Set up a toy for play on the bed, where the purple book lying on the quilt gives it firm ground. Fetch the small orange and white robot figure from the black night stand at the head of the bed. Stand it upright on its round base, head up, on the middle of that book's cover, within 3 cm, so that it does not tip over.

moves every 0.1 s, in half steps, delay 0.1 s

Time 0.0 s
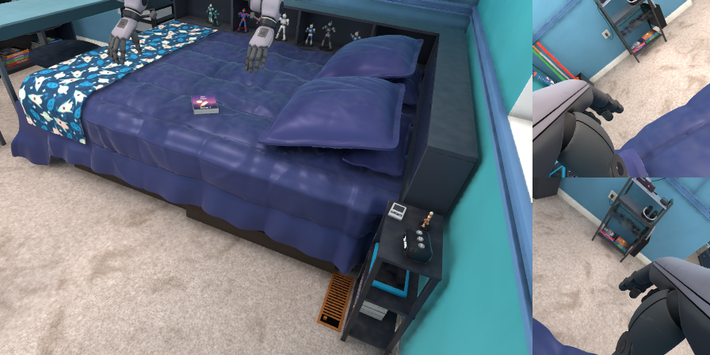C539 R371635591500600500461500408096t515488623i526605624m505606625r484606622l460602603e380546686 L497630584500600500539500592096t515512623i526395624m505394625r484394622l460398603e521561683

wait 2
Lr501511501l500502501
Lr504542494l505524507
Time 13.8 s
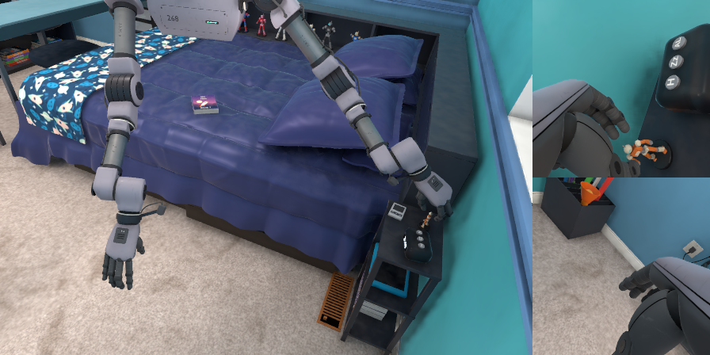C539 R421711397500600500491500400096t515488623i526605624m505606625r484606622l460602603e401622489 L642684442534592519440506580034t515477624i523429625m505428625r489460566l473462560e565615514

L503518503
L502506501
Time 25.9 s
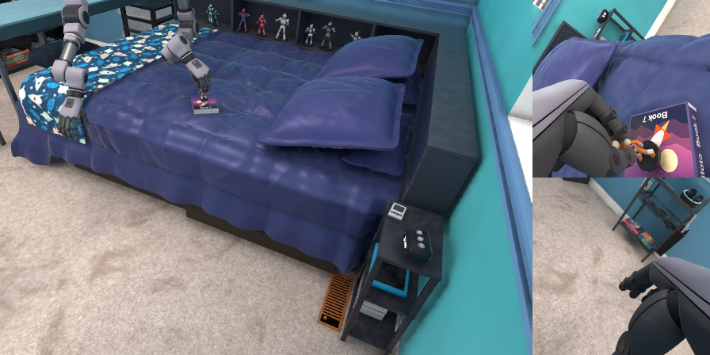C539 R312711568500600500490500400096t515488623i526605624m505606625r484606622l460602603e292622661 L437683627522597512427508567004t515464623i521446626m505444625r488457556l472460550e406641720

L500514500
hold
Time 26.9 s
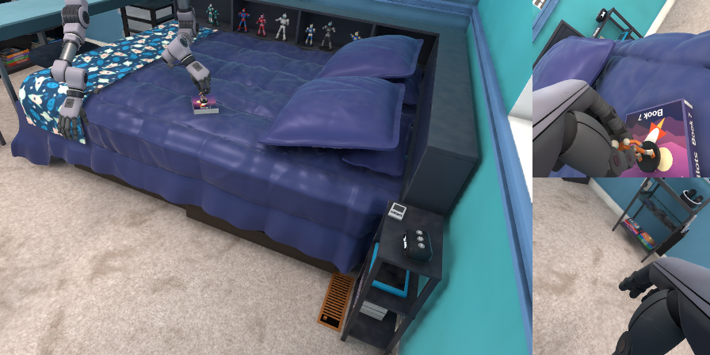C539 R312711568500600500490500400096t515488623i526605624m505606625r484606622l460602603e292622661 L437685627522597512427508567006t515465624i521445626m505443625r488457556l472460550e406641720

L498496499t500503500i500497500m500497500
L499492497t500507500i501492499m500493500r500501503l500501503
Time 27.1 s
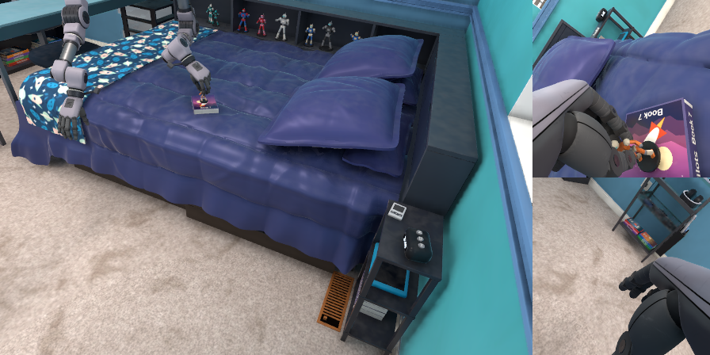C539 R312711568500600500490500400096t515488623i526605624m505606625r484606622l460602603e292622661 L437685627522597512426508567008t515466624i521444626m505443625r488457556l472460550e406641720

L499488497t500510500i501487499m500490500r500501505l501502505
L497476497t500512501i501486500m500488501r500501505l501502506
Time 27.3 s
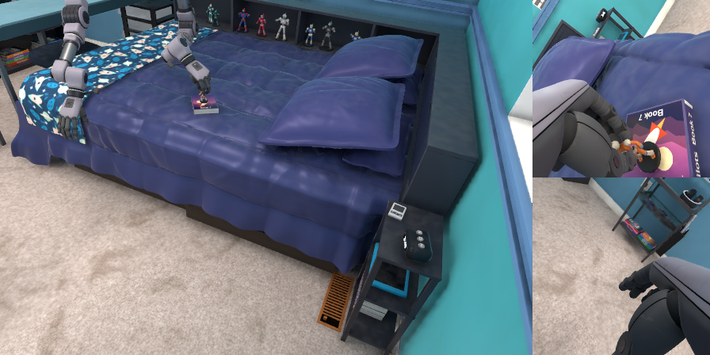C539 R312711568500600500490500400096t515488623i526605624m505606625r484606622l460602603e292622661 L436685627522597512427508567014t515469624i521441625m505439625r488457557l472460551e406641720

L493458497t500512501i501487501m500488501r500501505l500501505
L490434494t500512500i501489500m500489500r500501505l500501504
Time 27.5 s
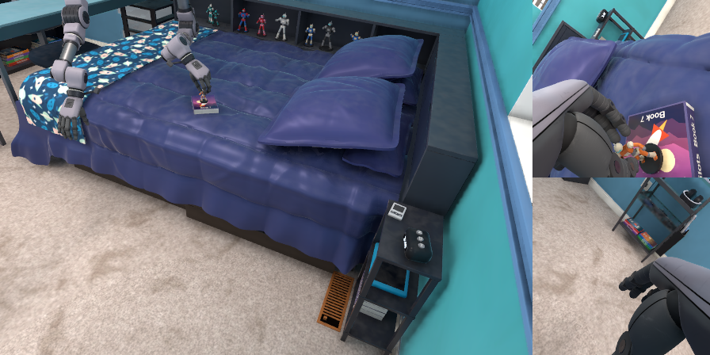C539 R312711568500600500490500400096t515488623i526605624m505606625r484606622l460602603e292622661 L436683627522597512427508567025t515474624i522434625m505434625r488458560l473461554e406641720

L488414493t500512500i501490500m500489500r500501504
L488404493t500512500i501490500m500489500
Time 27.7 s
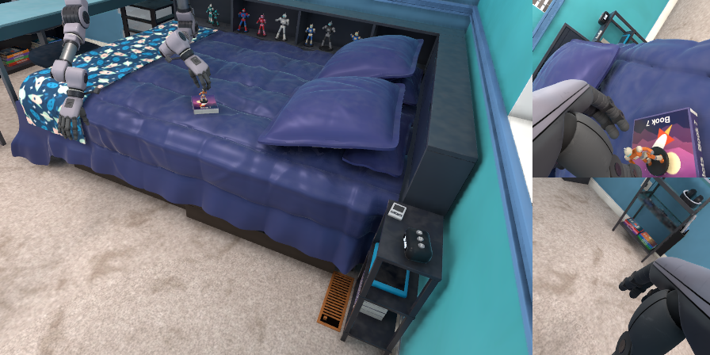C539 R312711568500600500490500400096t515488623i526605624m505606625r484606622l460602603e292622661 L435676626522597512427508567045t515484625i523424626m505424626r489459564l473462558e405641718

L490408494t500508500i501492500
L491424494t500503500
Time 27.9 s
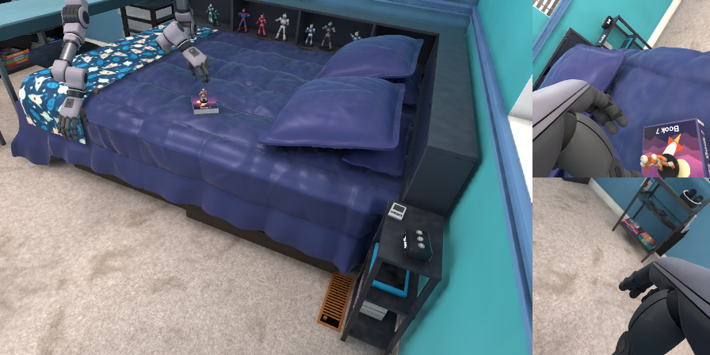C539 R312711568500600500490500400096t515488623i526605624m505606625r484606622l460602603e292622661 L434666626522597512427509567059t515491625i524418625m505417626r489460566l473463559e404642716

L494448498t500499500
L498474499
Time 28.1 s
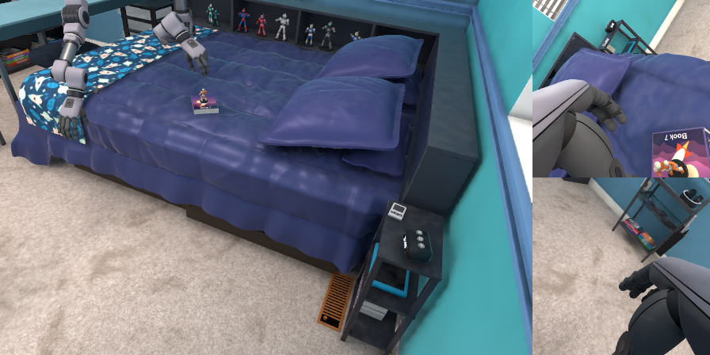C539 R312711568500600500490500400096t515488623i526605624m505606625r484606622l460602603e292622661 L433659625522597511427509567066t515495625i524414625m505414626r489460566l473463559e403642712

hold
hold
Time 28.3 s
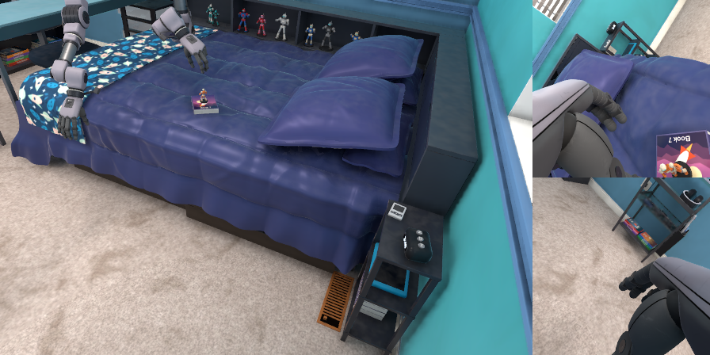C539 R312711568500600500490500400096t515488623i526605624m505606625r484606622l460602603e292622661 L433655625522597512427509567066t515494625i524413625m505414625r489460566l473463559e402643710

hold
hold
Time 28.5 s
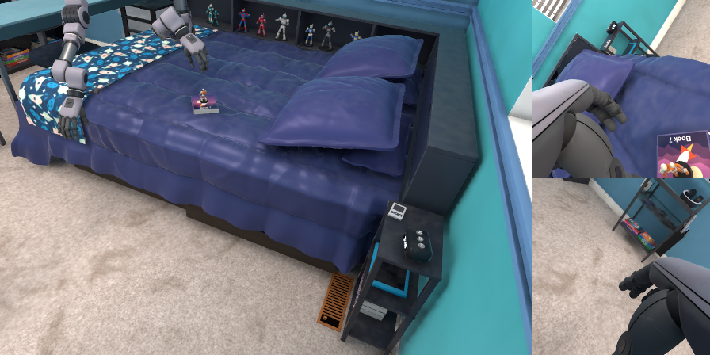C539 R312711568500600500490500400096t515488623i526605624m505606625r484606622l460602603e292622661 L433654625522597512427508567065t515493625i524413625m505414625r489460566l473463559e402643710

hold
hold
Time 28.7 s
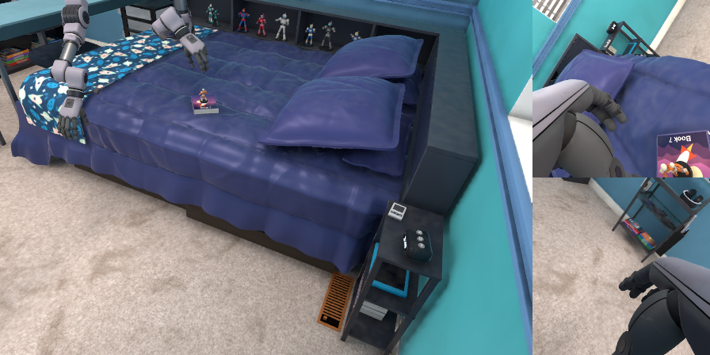C539 R312711568500600500490500400096t515488623i526605624m505606625r484606622l460602603e292622661 L433655625522597512427508567065t515493625i524413625m505414625r489460566l473463559e402643710

hold
hold
